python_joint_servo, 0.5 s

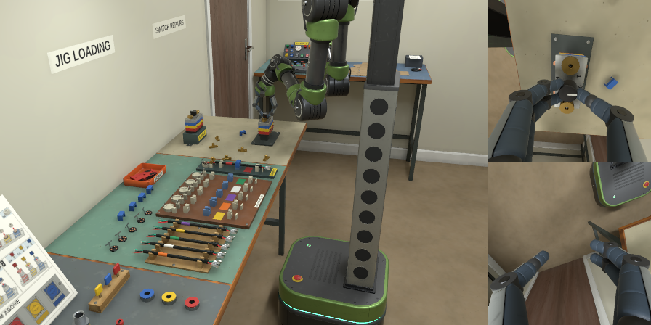R joints 69 -7 130 -22 -88 -151, 169 -568 178, 0 0 -100, 25 97 0, 62, tips 0 -40 145, 12 39 146, -12 39 147. L joints -56 6 105 -32 -88 -127, 374 -119 121, -2 -1 -100, 100 4 -2, 15, tips 0 16 143, 12 -17 146, -12 -15 146. Torso joints 704. Base. Camera -155 1704 743, 30 -86 -41, -95 -32 -2
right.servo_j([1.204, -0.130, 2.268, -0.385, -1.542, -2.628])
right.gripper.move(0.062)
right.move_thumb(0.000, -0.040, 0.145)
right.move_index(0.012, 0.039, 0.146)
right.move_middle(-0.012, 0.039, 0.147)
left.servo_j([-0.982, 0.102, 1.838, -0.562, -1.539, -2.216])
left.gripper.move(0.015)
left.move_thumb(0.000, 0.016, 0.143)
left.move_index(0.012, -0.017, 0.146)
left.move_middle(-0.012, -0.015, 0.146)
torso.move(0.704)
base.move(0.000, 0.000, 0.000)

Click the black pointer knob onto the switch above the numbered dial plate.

right.servo_j([1.201, -0.126, 2.268, -0.388, -1.547, -2.627])
right.gripper.move(0.063)
right.move_thumb(0.000, -0.041, 0.145)
right.move_middle(-0.012, 0.040, 0.147)
left.servo_j([-0.982, 0.092, 1.798, -0.562, -1.502, -2.193])
left.gripper.move(0.001)
left.move_thumb(0.000, -0.021, 0.118)
left.move_index(0.012, 0.018, 0.127)
left.move_middle(-0.012, 0.019, 0.127)
torso.move(0.703)
